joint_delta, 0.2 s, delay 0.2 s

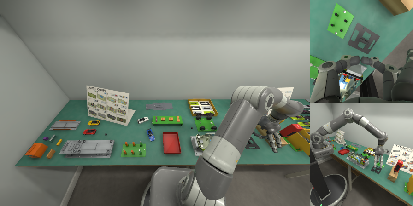R joints 29 52 -41 78 12 74 52, 440 -531 119, -4 -2 -100, -83 -56 4, 0, tips 0 -15 158, 30 124 157, 0 8 160, -30 124 157. Torso joints 741. Base. Camera 21 163 812, 70 5 -71, 8 -100 0

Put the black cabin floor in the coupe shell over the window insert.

R505531482473521518576544t500479501i500500500m500524500r500501499 B500500500
